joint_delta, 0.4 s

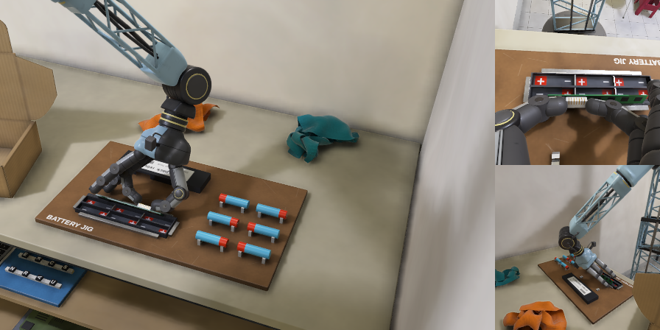R joints -11 108 -44 62 -118 -73 55, 560 -124 39, -58 18 -79, 18 98 9, 24, tips 0 -26 158, 30 108 170, 0 21 160, -30 109 169. Torso joints 931. Camera -275 -498 839, 78 14 -61, 21 -98 4

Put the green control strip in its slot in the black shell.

R502502499497500500500485t500501499i500501499m500496498r500501500
